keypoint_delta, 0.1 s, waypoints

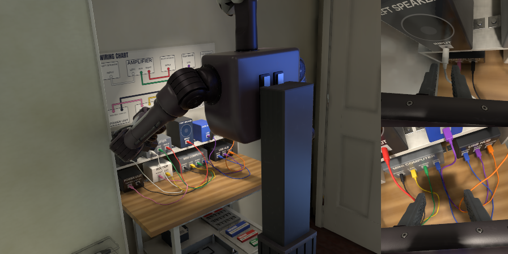R 101 502 1551, -20 83 53, 94 0 35, 60. L -300 517 1397, -61 74 27, 75 43 51, 21. Base. Camera 1565, -2 27 96, 100 7 0

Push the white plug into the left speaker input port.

R501500500499500500498500501 L490509509 B500501500
